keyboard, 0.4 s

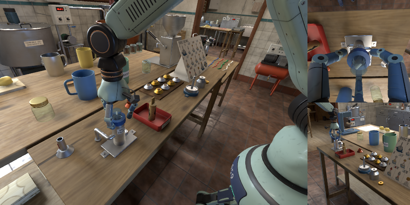R -106 327 377, 1 100 -1, -93 0 -37, 64, tips 0 -41 146, 34 20 146, -35 20 147. Base. Camera 457, 3 56 83, 100 -6 0

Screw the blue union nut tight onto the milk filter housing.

> e3 x11 thumb 0 6 0 index -4 -1 0 middle 5 -4 0
